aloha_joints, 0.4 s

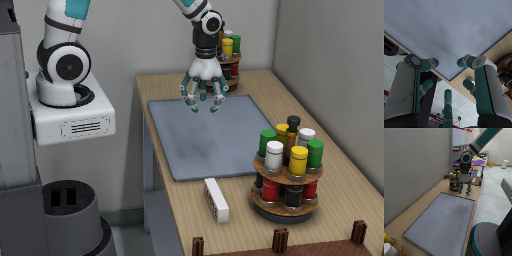R joints -4 11 127 -1 41 114, 467 25 196, 0 -1 -100, -34 -94 1, 70, tips 0 -43 146, 41 -14 147, 25 35 146, -25 35 147, -41 -13 146. Torso joints 719. Base. Camera -131 -1327 873, 34 82 -46, 93 -37 3
[-0.065, 0.200, 2.215, -0.013, 0.723, 1.990, 0.44, 0.000, -0.043, 0.146, 0.041, -0.014, 0.147, 0.025, 0.035, 0.146, -0.025, 0.035, 0.147, -0.041, -0.013, 0.146, 0.719, 0.000, 0.000, 0.000]

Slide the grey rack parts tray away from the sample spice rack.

[-0.287, 0.254, 2.281, 0.002, 0.603, 2.261, 0.44, 0.000, -0.043, 0.146, 0.041, -0.014, 0.147, 0.025, 0.035, 0.146, -0.025, 0.034, 0.147, -0.040, -0.013, 0.146, 0.719, 0.000, 0.000, 0.000]
